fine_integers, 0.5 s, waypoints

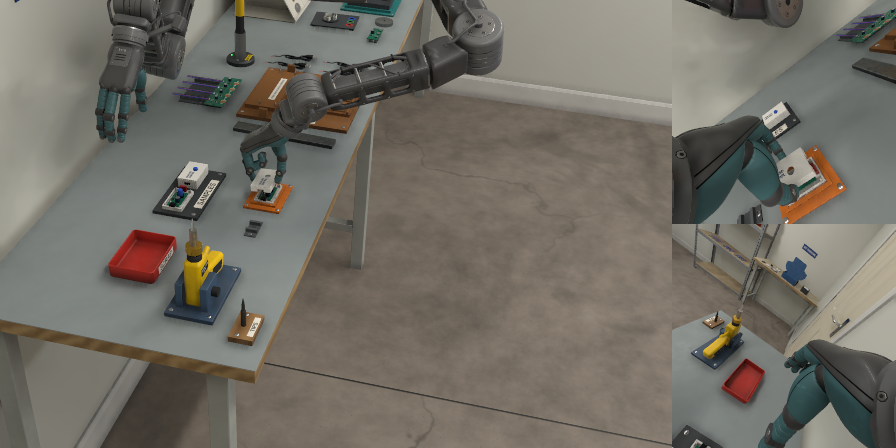R 609 -184 1038, 0 0 -100, 100 0 0, 96, tips 15 -12 123, 21 106 124, 4 106 125, -13 107 122. L 444 25 854, 1 8 -100, 2 100 8, 24, tips 15 -19 124, 15 -71 125, 6 -45 63, -10 -42 56. Base. Camera 1992 475 1869, -80 -15 -57, -22 98 4
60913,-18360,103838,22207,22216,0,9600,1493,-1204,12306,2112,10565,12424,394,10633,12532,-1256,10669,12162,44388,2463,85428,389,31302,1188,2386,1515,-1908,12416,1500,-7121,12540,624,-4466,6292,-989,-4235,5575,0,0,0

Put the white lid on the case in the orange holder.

60908,-18362,103835,22209,22218,3,9600,1492,-1200,12307,2112,10562,12425,393,10631,12533,-1256,10666,12164,44081,2466,84294,260,31046,3690,891,1601,-3010,12236,1654,-6076,12321,626,-4472,6290,-987,-4239,5567,-5,-3,1
